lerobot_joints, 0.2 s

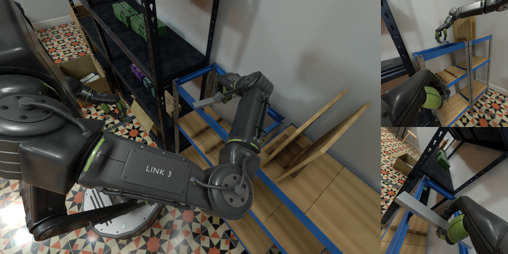R joints 60 46 -61 84 101 -56 -53, 548 -157 347, 16 17 -97, 25 95 20, 19, tips 14 21 125, 23 54 126, 7 55 126, -10 43 56, -22 42 51. L joints -44 39 -26 135 9 -16 28, 194 61 224, 12 -57 -81, -89 30 -34, 0, tips 14 -42 123, 22 -51 126, 4 -49 125, -12 -51 122, -28 -53 110. Torso joints 465. Base. Camera 139 -453 828, 37 42 -83, 80 -60 5
{"right_j1.pos": 60.3, "right_j2.pos": 45.6, "right_j3.pos": -60.5, "right_j4.pos": 84.3, "right_j5.pos": 101.2, "right_j6.pos": -56.3, "right_j7.pos": -52.7, "right_grip.pos": 20, "right_thumb_x.pos": 13.9, "right_thumb_y.pos": 21.1, "right_thumb_z.pos": 124.6, "right_index_x.pos": 23.3, "right_index_y.pos": 54.4, "right_index_z.pos": 125.7, "right_middle_x.pos": 6.8, "right_middle_y.pos": 55.3, "right_middle_z.pos": 125.6, "right_ring_x.pos": -10.0, "right_ring_y.pos": 43.1, "right_ring_z.pos": 55.5, "right_little_x.pos": -22.1, "right_little_y.pos": 41.9, "right_little_z.pos": 50.8, "left_j1.pos": -44.1, "left_j2.pos": 38.7, "left_j3.pos": -25.8, "left_j4.pos": 135.2, "left_j5.pos": 9.1, "left_j6.pos": -15.9, "left_j7.pos": 28.2, "left_grip.pos": 0, "left_thumb_x.pos": 14.3, "left_thumb_y.pos": -42.1, "left_thumb_z.pos": 123.2, "left_index_x.pos": 21.7, "left_index_y.pos": -51.3, "left_index_z.pos": 125.6, "left_middle_x.pos": 4.3, "left_middle_y.pos": -49.3, "left_middle_z.pos": 125.0, "left_ring_x.pos": -12.3, "left_ring_y.pos": -50.9, "left_ring_z.pos": 121.7, "left_little_x.pos": -27.6, "left_little_y.pos": -52.8, "left_little_z.pos": 109.6, "t1.pos": 465.5, "forward.pos": 0.0, "left.pos": 0.0, "turn_left.pos": 0.0}

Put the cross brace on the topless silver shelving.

{"right_j1.pos": 63.1, "right_j2.pos": 37.5, "right_j3.pos": -59.2, "right_j4.pos": 67.8, "right_j5.pos": 107.2, "right_j6.pos": -66.7, "right_j7.pos": -70.2, "right_grip.pos": 4, "right_thumb_x.pos": 16.7, "right_thumb_y.pos": 43.5, "right_thumb_z.pos": 119.0, "right_index_x.pos": 20.8, "right_index_y.pos": 41.9, "right_index_z.pos": 120.9, "right_middle_x.pos": 5.6, "right_middle_y.pos": 46.0, "right_middle_z.pos": 121.2, "right_ring_x.pos": -10.1, "right_ring_y.pos": 42.9, "right_ring_z.pos": 55.5, "right_little_x.pos": -21.7, "right_little_y.pos": 41.9, "right_little_z.pos": 51.0, "left_j1.pos": -44.1, "left_j2.pos": 38.8, "left_j3.pos": -25.8, "left_j4.pos": 135.1, "left_j5.pos": 9.1, "left_j6.pos": -15.9, "left_j7.pos": 28.2, "left_grip.pos": 0, "left_thumb_x.pos": 14.5, "left_thumb_y.pos": -44.0, "left_thumb_z.pos": 122.4, "left_index_x.pos": 21.6, "left_index_y.pos": -49.0, "left_index_z.pos": 125.5, "left_middle_x.pos": 4.4, "left_middle_y.pos": -48.8, "left_middle_z.pos": 124.8, "left_ring_x.pos": -12.3, "left_ring_y.pos": -51.4, "left_ring_z.pos": 121.7, "left_little_x.pos": -27.6, "left_little_y.pos": -52.8, "left_little_z.pos": 109.7, "t1.pos": 465.5, "forward.pos": 0.1, "left.pos": 0.0, "turn_left.pos": 0.0}
